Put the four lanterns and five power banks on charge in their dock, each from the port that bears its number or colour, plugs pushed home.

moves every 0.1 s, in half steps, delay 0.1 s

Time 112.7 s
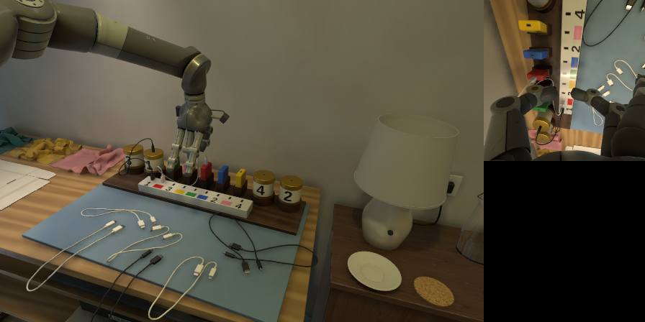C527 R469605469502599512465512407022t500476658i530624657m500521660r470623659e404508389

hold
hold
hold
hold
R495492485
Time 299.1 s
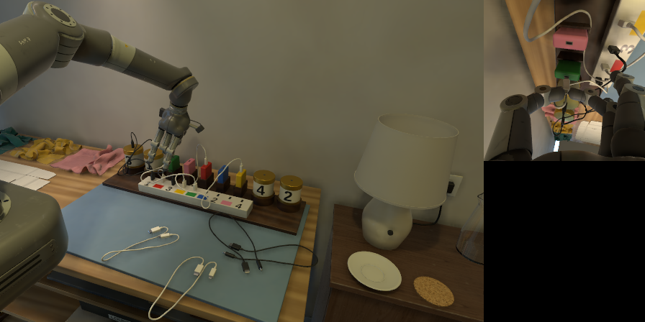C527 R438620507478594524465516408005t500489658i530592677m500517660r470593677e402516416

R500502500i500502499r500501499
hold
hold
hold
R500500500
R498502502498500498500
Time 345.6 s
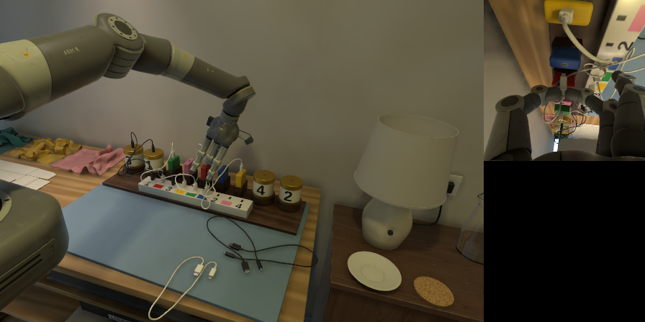C527 R479622492470593520465508407005t500483659i530594676m500511661r470601674e433520414

R509510497t500505497i500499500m500492496
R513506496
R515502495
R514500492i500501500
R513498494
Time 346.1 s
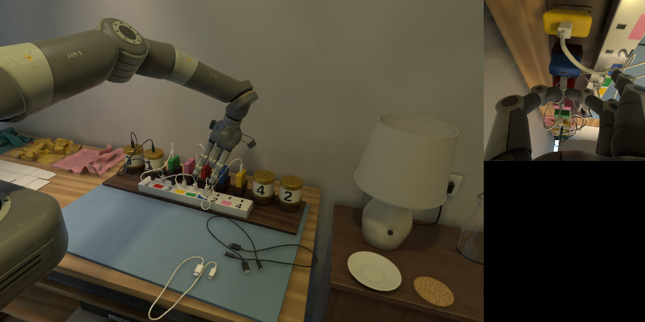C527 R482624491471593520465509407005t500483659i530593676m500511661r470601674e435522414

R509498496
R505500497500498500500
R500498500
R498490500
R496480499
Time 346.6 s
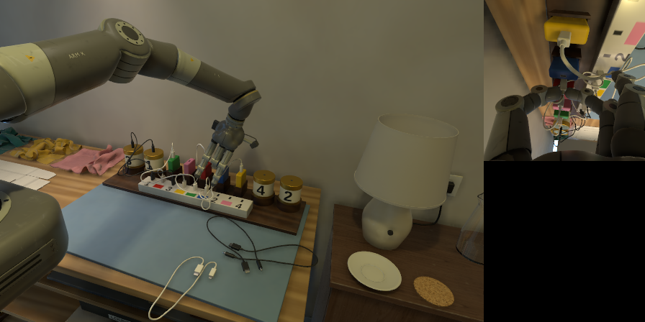C527 R483624490470593520466509407005t500483659i530595676m500511661r470601674e437522414

R498476500
R500476500e492492501
R502486498
hold
hold
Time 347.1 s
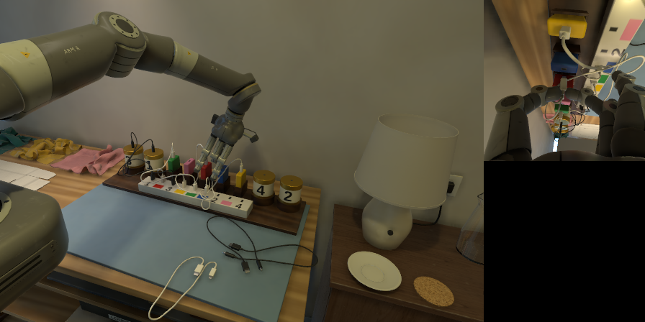C527 R483619490471594520465509407005t500483659i530595676m500511661r470601674e435520414

hold
Rt500507496i500501499m500489494r500507496
Rt500508495i500501500m500488493
hold
hold
Ri500499500
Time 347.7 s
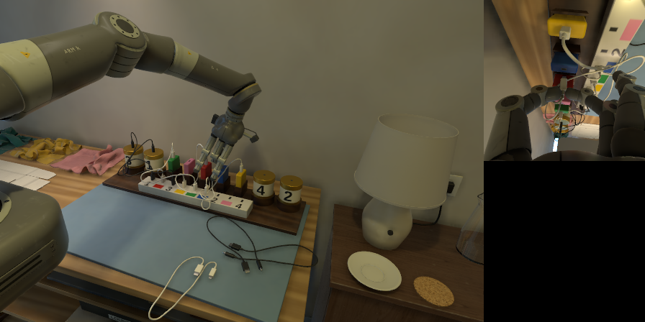C527 R483619490470593520465509407005t500483659i530596676m500511661r470606672e435520414

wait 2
R506500499504500501500
R513500496508500503500
R516502493509500506500
R516502493511498506500
R515500495511498506500
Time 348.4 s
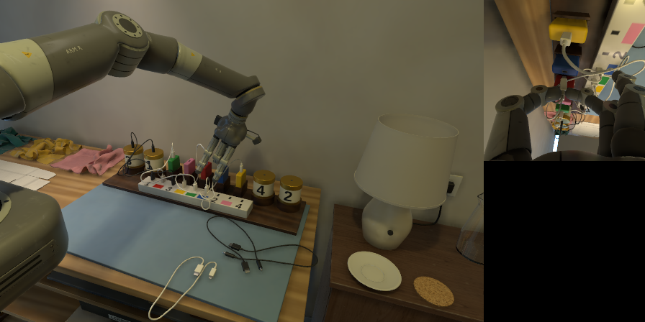C527 R485619489468592524465512407005t500483659i530595676m500511661r470607671e437519413

R513500494509500506500
R507504497506500503500
R500506500
hold
R498500500
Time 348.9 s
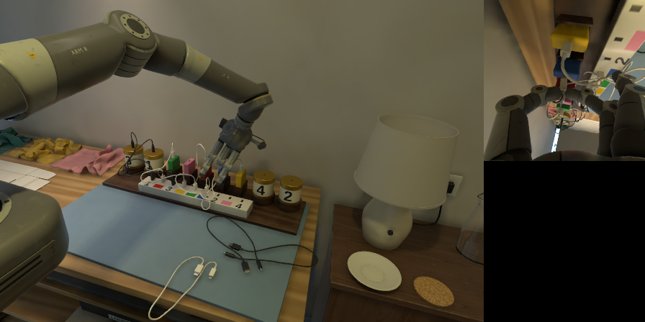C527 R487620488465589530466517408005t500483659i530595676m500511661r470607671e440519412

hold
hold
R498502502
R495504503
hold
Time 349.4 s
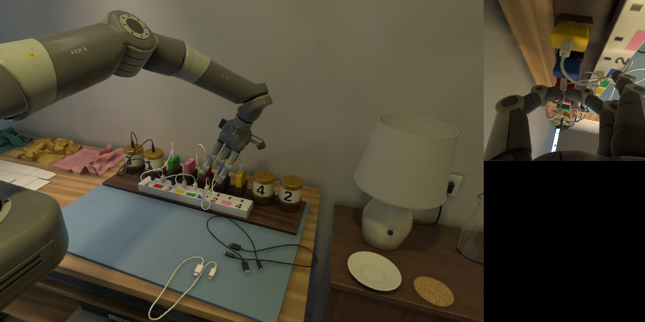C527 R487620488465589530466517408005t500483659i530595676m500511661r470607671e440519412

R498502500
R498502498
R498502498
hold
hold
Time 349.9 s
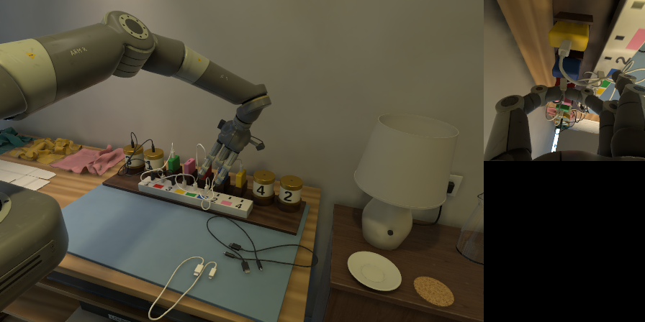C527 R486621488465589530466517408005t500483659i530595676m500511661r470607671e440519412

R502500500498500502500r500501499
Rt500510495m500485492
R502502500t500508495m500488493
R500504498498500500500t500509495m500486492
R500506500499500496500t500510494m500484491
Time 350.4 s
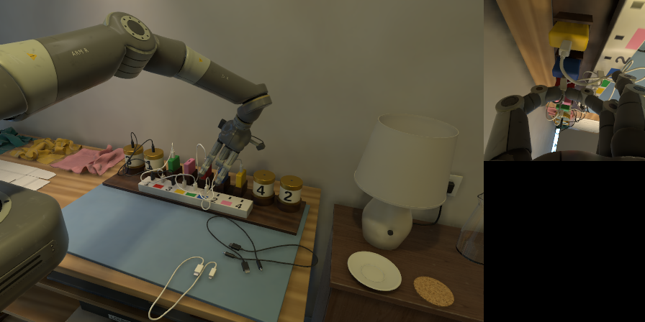C527 R487621488464589529465516408005t500483659i530595676m500511661r470603673e440520412

R500508500498502489500t500512493m500482489
R500508500493504481500t500513492m500480487
R502508502490504476500t500515491m500478486
R502506502493502482500t500516490m500476484
hold
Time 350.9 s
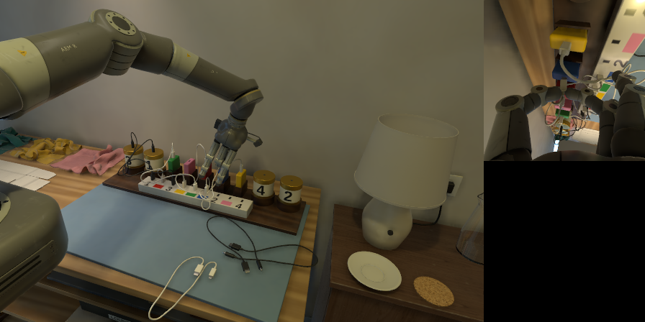C527 R487621489476594526466517408005t500483659i530595676m500511660r470603673e432519414

hold
R506506501496502497500
R506506503495502493500
R506506501494502491500
R507506497494502491500
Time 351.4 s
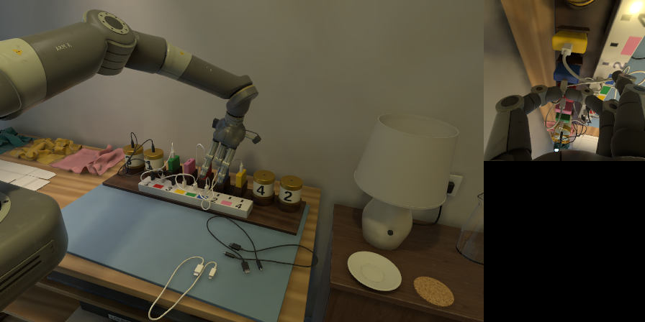C527 R487621489481595524466516407005t500483659i530595676m500511660r470603673e429519415

hold
hold
R502498498t500516490m500477486
R500488498t500515491m500479488
R496480499t500514491m500481489
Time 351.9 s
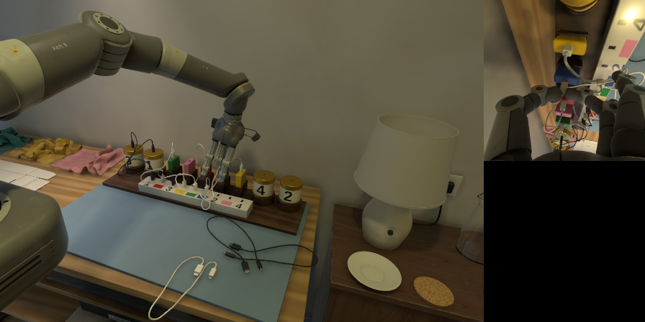C527 R488621489485597521466515407005t500483660i530595676m500511660r470603673e427519415

R494478501t500511493i500498501m500485492r500504497
R495480503t500508495i500497501m500491495r500503498
R497484504i500498501m500491496r500504497
Ri500501500
Rr500506496
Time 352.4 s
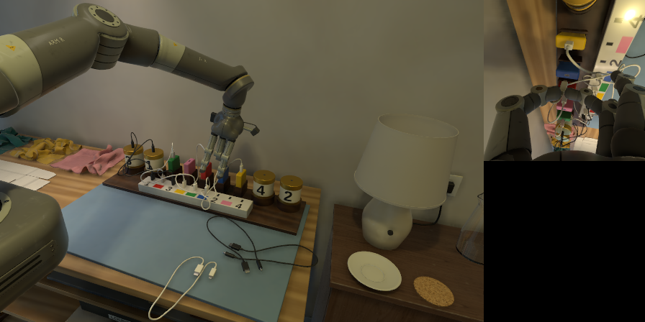C527 R487616489485597521466515407005t500482660i530593677m500510660r470602674e426516415

hold
R500500500t500507496m500491495
R498496498
R495482493498500498500
R488466488497500495500
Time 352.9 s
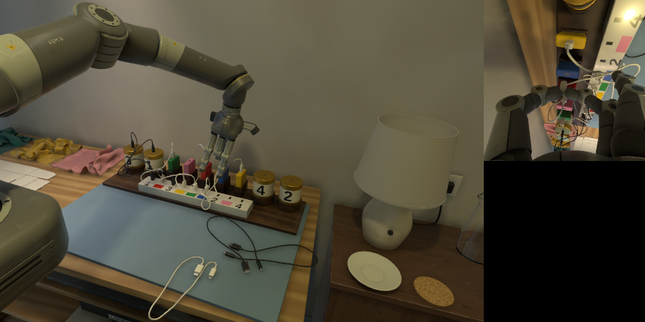C527 R487615489485597521466515407005t500483660i530595677m500511661r470603674e426515415

R476452473493500493500
R465446455492500488500
R450454438489502484500
R438472424485502481500t500508495m500489494
R433492419482500478500t500509495m500488493e372484479
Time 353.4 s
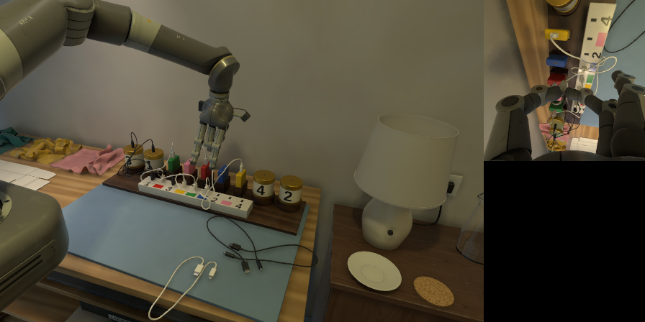C527 R480604479494599515466513407005t500483660i530595677m500511661r470603674e408504413

R431504419480500478500t500510494m500486492e368504474
R431510419480502476500t500511493m500485491e369516469
R432510417480502474500t500512493m500484490
R432512415478502474500
R436520417478502474500
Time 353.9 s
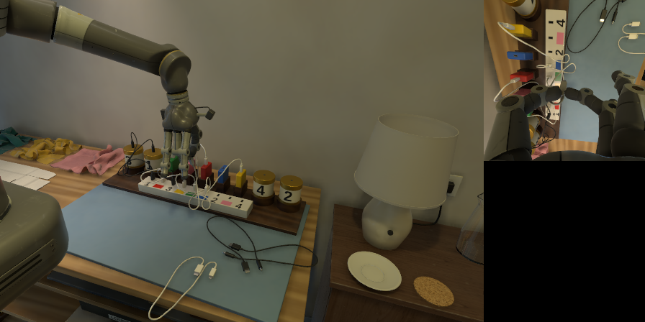C527 R461604456516599500467505406005t500483660i530595677m500511661r470603674e373503404

R440540426480500474500
R446560436480500476500
R461582455482502478500e436596470
R476596473483502479500e462606485
R486604485487502483500e481596493
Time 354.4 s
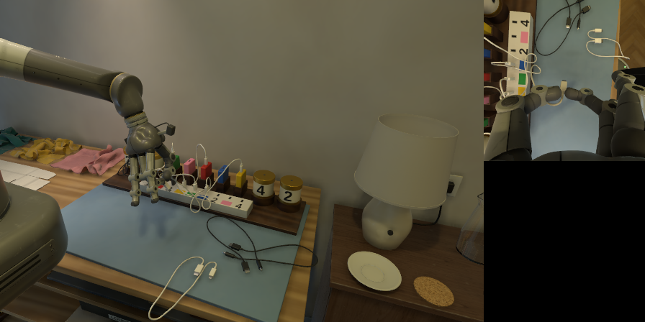C527 R447617437538591483466497406005t500483660i530595677m500511661r470603674e347520392

R493598493490500488500t500509495i500499500m500488493
R497582495493500493500t500510494m500486492
R497562495t500511493m500485491
R497542495t500512493i500501500m500484490
R498524500
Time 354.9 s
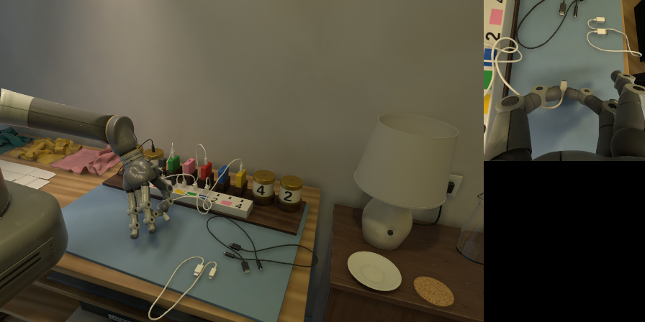C527 R445641435547584475465492407005t500483660i530593677m500511661r470603674e346541392

R500518500t500510494m500486492
R500520500t500508495i500499500m500490494
R500522500t500507496m500491495
R500520500
R498518500i500501500
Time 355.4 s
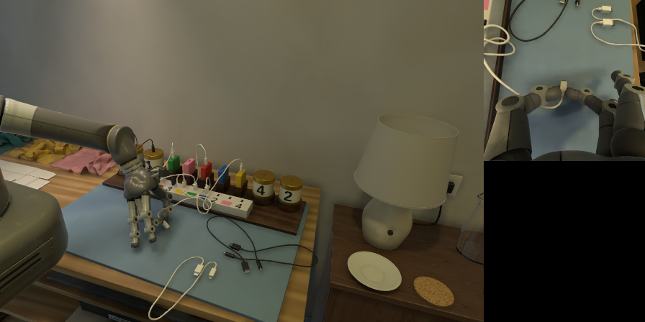C527 R444647435547585475465492407005t500483660i530593677m500511661r470603674e347544392

R496514501
R496514501
R496514501t500508495m500489494
R491516503m500488493
R489520502t500509494m500487492
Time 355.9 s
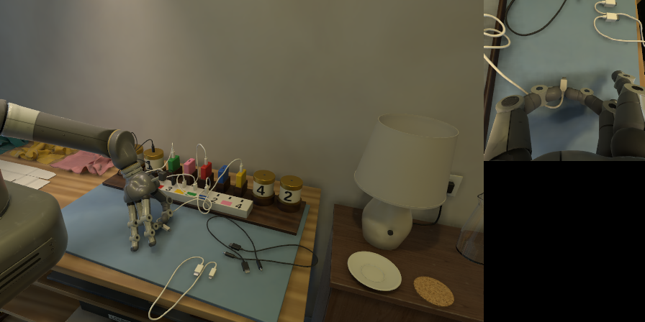C527 R444651435547585475466491407005t500483660i530595677m500511661r470604673e348546393

Rt500510494m500485492
Rt500511493m500484490
Rt500512493m500483490
hold
Rt500509495m500487493
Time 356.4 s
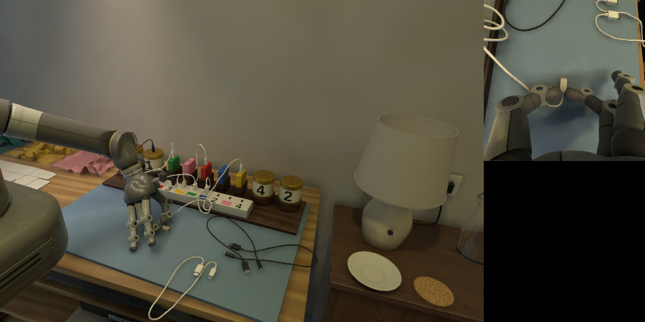C527 R443652435546585473467488407005t500483660i530595677m500511661r470606671e349546393

Rt500503499m500495498r500501500
Rt500499500m500501500
Rt500497500m500502500
Rt500496500m500504500r500494504
Rt500495500m500505500r500494504
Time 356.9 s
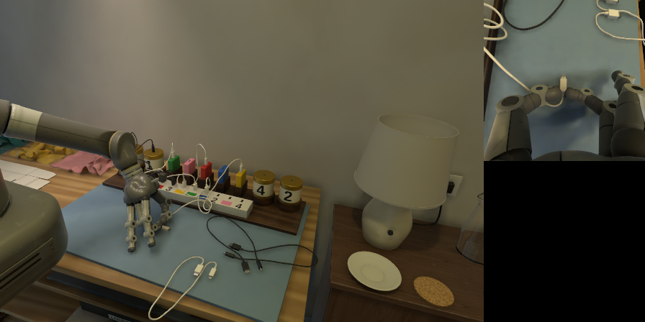C527 R443652435546585473466489407006t500482660i530595677m500512661r470610669e349547393

Rt500489499i500515492m500513499r500505496
Rt500483499i500517491m500519499r500509493
Rt500487499i500517490r500510492
Ri500514490r500515487
Rt500497499i500511492r500513488
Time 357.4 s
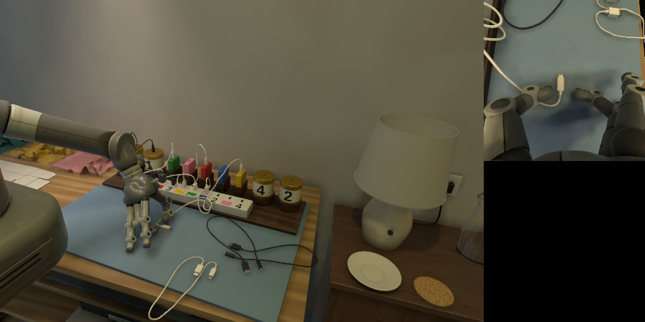C527 R442653435546585474466489407039t500467659i530610668m500530661r470615666e348547393

Rt500499500i500510492r500512489
Ri500506494r500510491
Rr500508492
R500498500i500503497r500501498
R498486502i500503497r500497503
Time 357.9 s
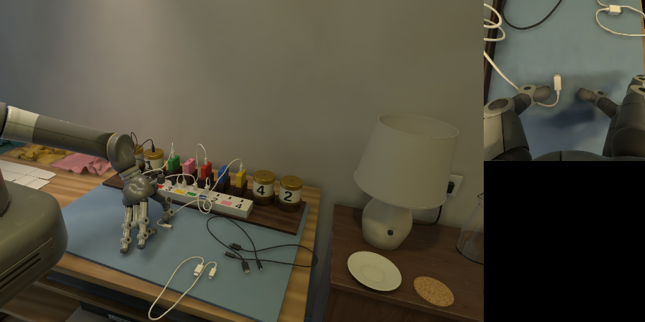C527 R442653435547585475465492407045t500465658i530621660m500533661r470628654e347547392

R493474503i500503497
R491464504i500503497
R489462504i500503497
R491470503i500503497
R496480501i500503497
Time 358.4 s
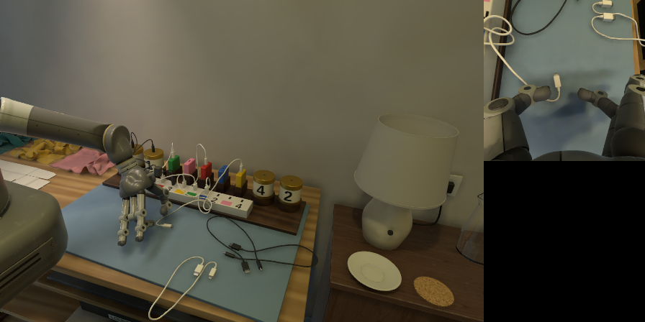C527 R440646436547585476465492407045t500465658i530619662m500533661r470625657e345543391

R498490500i500503497
Ri500504497e495506495
hold
hold
Ri500505496
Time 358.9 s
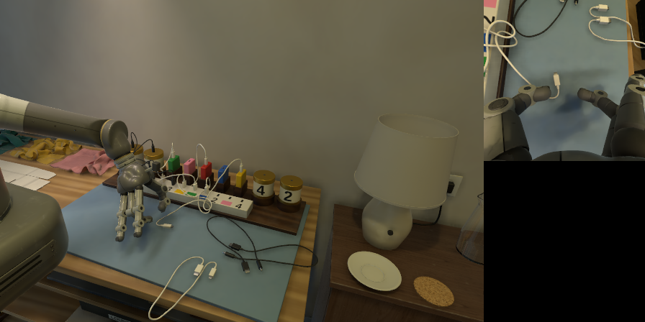C527 R440643436547585476465492407045t500465658i530618663m500533661r470625657e344542390

Ri500505496
Ri500504496
hold
Ri500503497
Ri500503497
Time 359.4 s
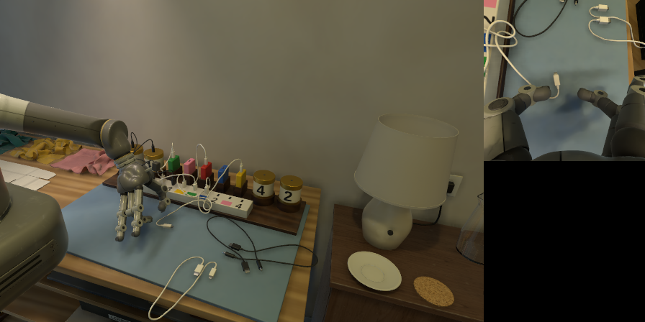C527 R440643436547585475465492407045t500465658i530621660m500533661r470625657e344542390

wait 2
R506512503500490500500t500506500m500491500
R511524504500478500500t500510500m500488500
R514528502500472500500t500512500m500488500
R511526504502472500500t500503499i500503497m500498498r500499501
R508526503502480498500i500504496m500497499r500499500
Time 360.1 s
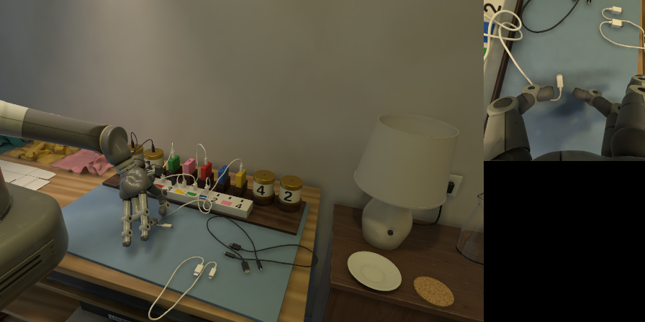C527 R442648437550585482478492403027t500473658i530621661m500523661r470625657e343545389

R506524501500488498500t500501500
R502520500t500503500m500498501r500501499
R500516500t500505500
Rt500503498i500503497m500495498r500503497
Rt500506497i500499500m500489495r500498502
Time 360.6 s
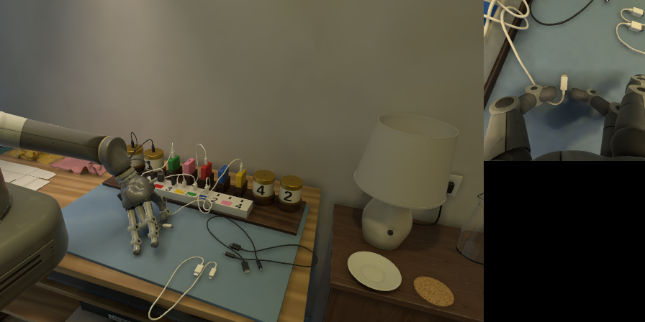C527 R443653438552584487489492401022t500475658i530620661m500521660r470622659e343549387

Rt500507496i500496503m500486493r500493506
Rt500500501i500507494m500504502r500502498
Ri500512490
Rt500501503i500510491m500501505r500504496
Rt500504501i500504496m500497502r500503497
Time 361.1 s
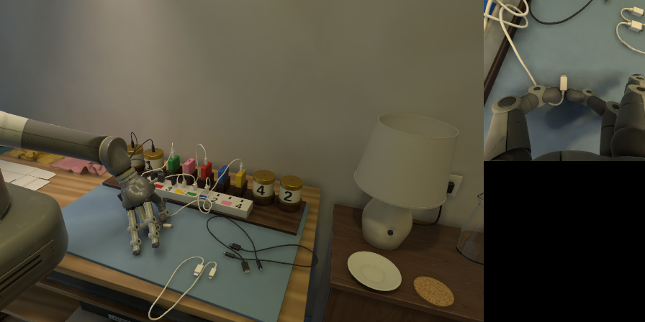C527 R443654438552585487489491401013t500479657i530621661m500516658r470622659e343549388

Rt500506500
Rt500506500m500494500
hold
Rt500501499m500497498r500502498
Rt500503498i500502498m500493496r500500499
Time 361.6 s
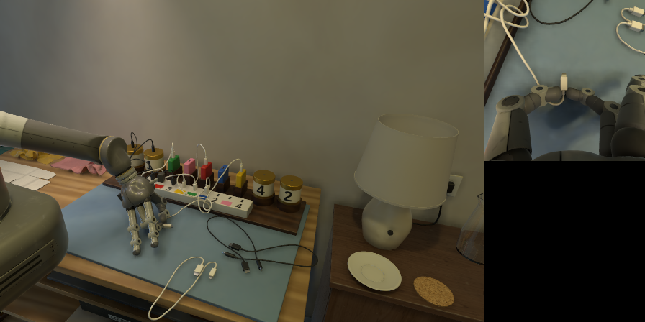C527 R443653438552585487489492401006t500484659i530620661m500513661r470622659e343549387

Ri500500499r500499501
Rt500504498i500499500r500498502
Rt500505497i500499500m500492496r500497503
Ri500501499r500495504
Rt500506497i500502499m500491495r500494505
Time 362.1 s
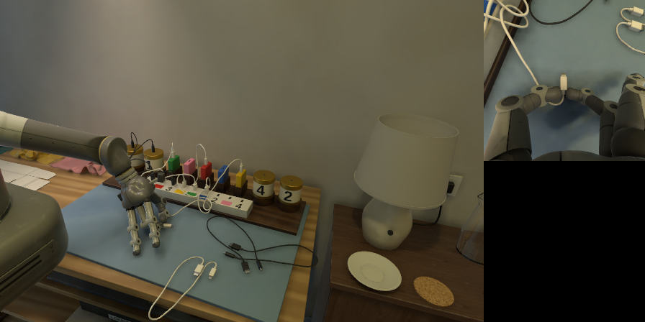C527 R443653438552585487489491401005t500483658i530614666m500512661r470622659e343549387

R502492500
R502480500t500507496i500501499m500489494r500493506
R500468500
R500460500i500496503m500488494r500495504
R500462500t500505497i500493505m500492496r500494504
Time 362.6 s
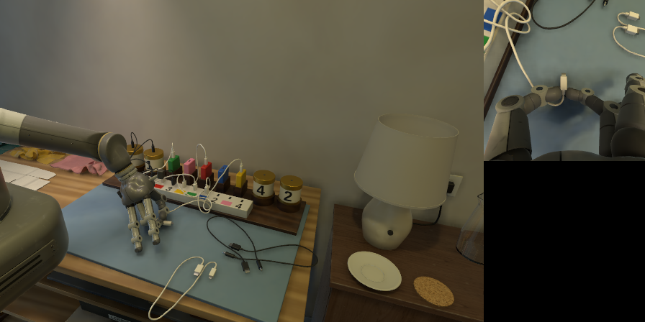C527 R443649438552585488489492401005t500483658i530614666m500512661r470616665e342546387

R500468498i500492505r500495504
R500476500i500495503
R500484500i500496502r500495503
Ri500495503r500497502
Ri500495503r500497502
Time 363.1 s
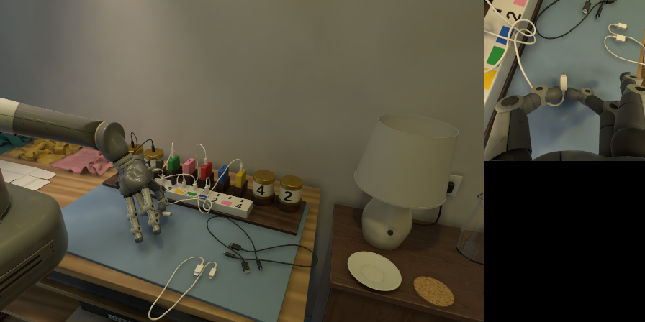C527 R443642438552585488489493401005t500483658i530606671m500512661r470609670e341541386

Ri500495503r500497502
Ri500497501r500498501
R500496500
R502482502502500502500
R505462505503502507500i500497501r500498501
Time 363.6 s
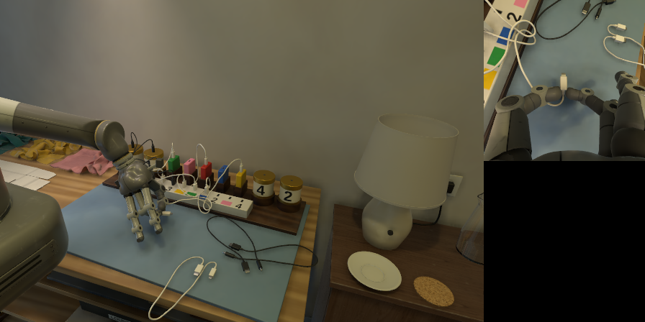C527 R443641438552584488489492401005t500483658i530599674m500512661r470604672e340541386

R509440508506504511500i500496502e508448512
R510424512509504516500
R514412513511504520500i500497501r500498501
R519406518512506524500m500491495r500498501
R525412531513506529500t500506496m500490494r500498501
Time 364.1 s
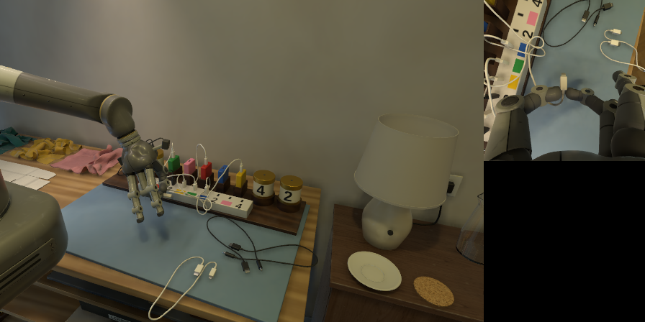C527 R445624440541591493487498401005t500483658i530595676m500512661r470603673e344523390

R533424542513506529500t500507496m500488494r500498501
R541442554513508529500t500508496m500487493r500498501
R546462561511508528500t500505497m500491495r500498501e602452545
R549476568511506528500r500498501e610470546
R550486570513506529500t500506496m500490494e616478543
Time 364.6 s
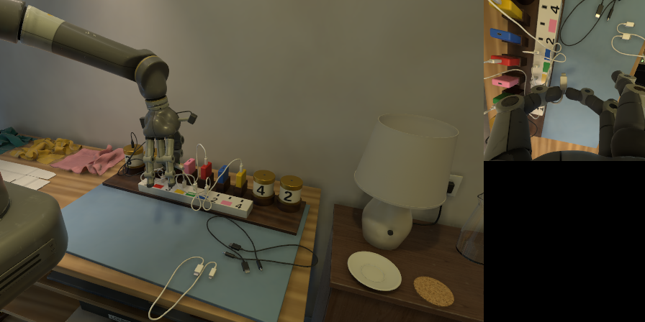C527 R453605453515599502479505402005t500483659i530594676m500512661r470600675e367501401

R552490572513508529500t500507496m500489494e623486538
R552494574513508531500t500508495m500487492r500499500e628498533
R555496579513506531500t500509495m500486492
R557502581511506528500t500510494m500484491r500499500
R555520579510506526500r500497501
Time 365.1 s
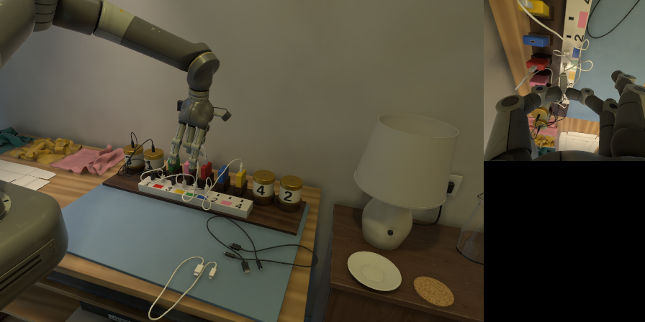C527 R467602474488598512471508405005t500483659i530594676m500512661r470598675e402499411

R548542572510506524500
R535570553507504516500
R520586534504502509500
R507576518
R501552506
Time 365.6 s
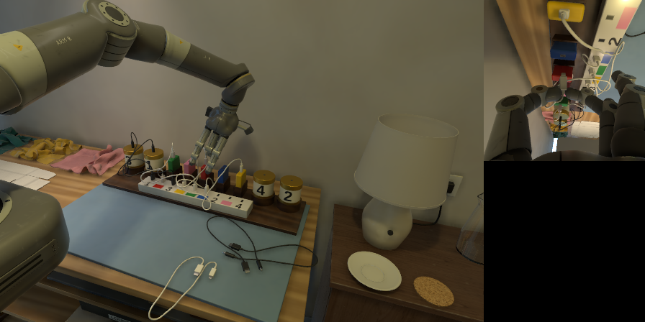C527 R479615491471594518466507406005t500483659i530594676m500512661r470595676e432516414

R500530500
R500520498t500509495m500487492r500499500
R506512499t500506496i500499500m500491494
R511508496502500500500t500505497m500492496
R514504492
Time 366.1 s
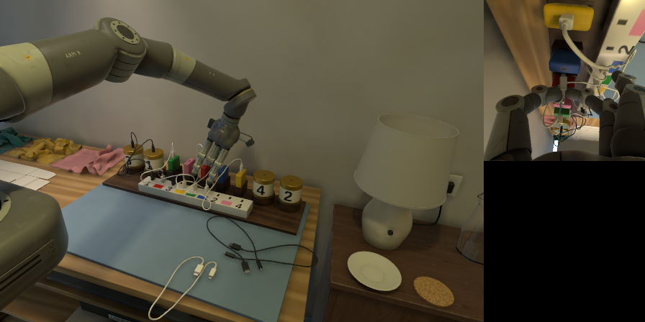C527 R480624492471594519465508407005t500483659i530594676m500512661r470594676e434522414

R514500492500500498500i500501500
R511500496497502493500
R509500497496502489500
R502500498493502484500
R498498500493502481500
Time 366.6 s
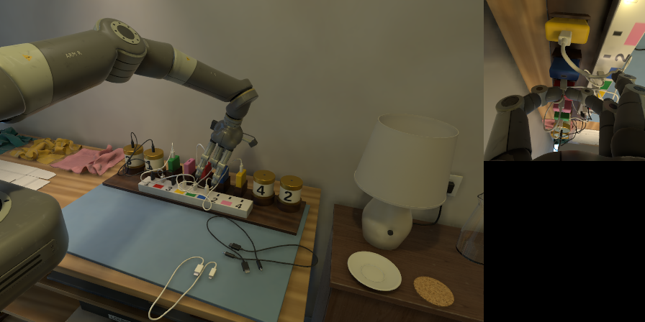C527 R483624490475595518465509407005t500483659i530594676m500512661r470594676e434522415

R498498500495500485500t500506497m500491495
R498496500497500491500m500492495
R500490500
R498482500500500500500
R498478500501500506500
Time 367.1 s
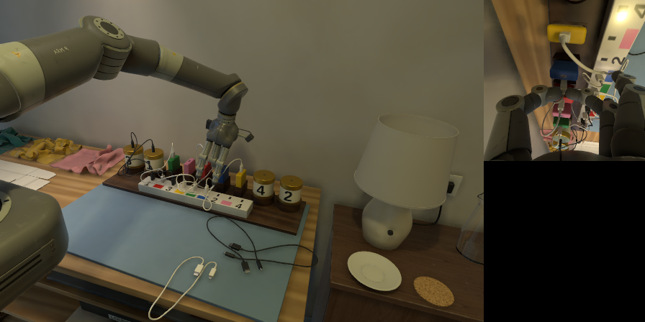C527 R483623490485598515465509407005t500483659i530594676m500512661r470594676e426521416

R500478500502500511500
R502486498
hold
hold
hold
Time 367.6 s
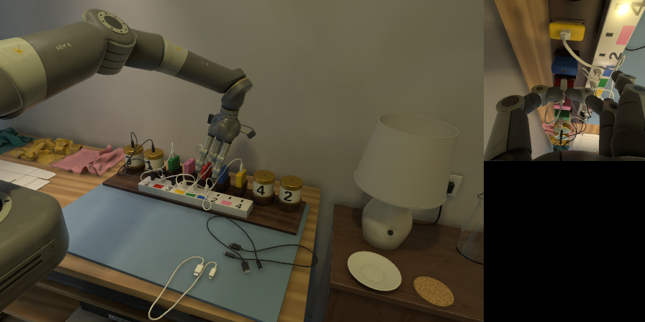C527 R483619490481597516465508407005t500483659i530594676m500512661r470594676e429519415

hold
Ri500501500m500490495r500501500
Rt500508495m500488493
hold
R500500500502500500500
